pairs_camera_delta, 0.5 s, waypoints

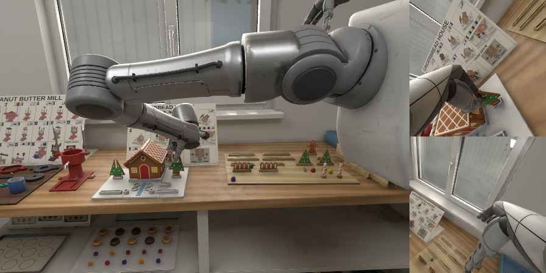R 383 -372 852, -28 88 38, -20 -44 87, 104, tips 9 -10 133, 25 112 135, 7 113 135, -11 113 131. L -116 90 943, -29 90 32, 8 35 -93, 0, tips 17 -41 134, 18 -58 135, 7 -49 68, -11 -47 60. Base. Camera 1281, -2 -96 -27

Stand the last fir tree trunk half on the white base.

R: position x=+0 y=+0 z=+0 | L: position x=-2 y=+9 z=+3 rotation rx=+0.1 ry=+1.3 rz=-4.5 grip=+1 thumb thumb_x=+4 thumb_y=-14 thumb_z=-5 index index_x=+3 index_y=+15 index_z=-5 middle middle_x=+0 middle_y=+0 middle_z=+0 ring ring_x=+0 ring_y=+1 ring_z=+0 | base forward=+0 left=+0 turn_left=+0.0
